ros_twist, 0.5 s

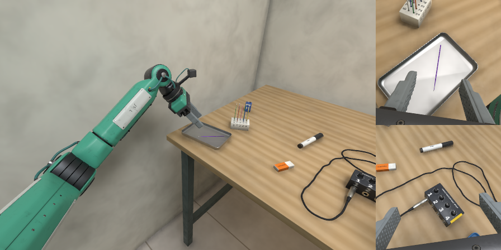R 527 -378 188, 72 20 -66, 45 -86 24, 110. L 751 129 82, 17 -62 -76, -97 -26 0, 60. Camera 141 20 455, 82 20 -54, 24 -97 0

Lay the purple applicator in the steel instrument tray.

right_twist: {linear: {x: 0.000, y: 0.000, z: 0.000}, angular: {x: 0.00, y: 0.00, z: 0.00}}
right_gripper: {position: 0.110}
left_twist: {linear: {x: -0.002, y: 0.004, z: 0.080}, angular: {x: 0.00, y: 0.00, z: 0.00}}
left_gripper: {position: 0.060}
